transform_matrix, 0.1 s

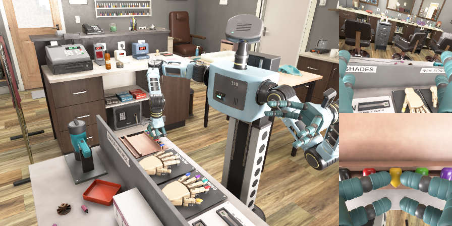R 378 -240 8, 0 0 -100, -12 -99 0, 8, tips 19 -12 109, 19 13 109, -19 13 109, -19 -13 109. L 423 430 393, 92 -40 -7, -37 -90 24, 112, tips 19 66 131, 19 -66 131, -19 -66 131, -19 66 131. Base. Camera 1051 706 704, -57 -71 -42, -78 62 1
right matrix: 0.993 -0.116 0.002 0.378 -0.116 -0.993 -0.003 -0.240 0.002 0.003 -1.000 0.008; gripper: 0.008; thumb: 0.019 -0.012 0.109; index: 0.019 0.013 0.109; middle: -0.019 0.013 0.109; ring: -0.019 -0.013 0.109
left matrix: 0.157 -0.371 0.915 0.423 0.189 -0.898 -0.397 0.430 0.969 0.236 -0.071 0.393; gripper: 0.112; thumb: 0.019 0.066 0.131; index: 0.019 -0.066 0.131; middle: -0.019 -0.066 0.131; ring: -0.019 0.066 0.131
base: 0.000 0.000 0.000

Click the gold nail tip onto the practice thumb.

right matrix: 0.993 -0.116 0.001 0.378 -0.116 -0.993 -0.004 -0.241 0.001 0.004 -1.000 0.008; gripper: 0.003; thumb: 0.019 -0.009 0.109; index: 0.019 0.011 0.109; middle: -0.019 0.008 0.109; ring: -0.019 -0.008 0.109
left matrix: 0.156 -0.371 0.915 0.423 0.189 -0.898 -0.397 0.430 0.969 0.235 -0.070 0.394
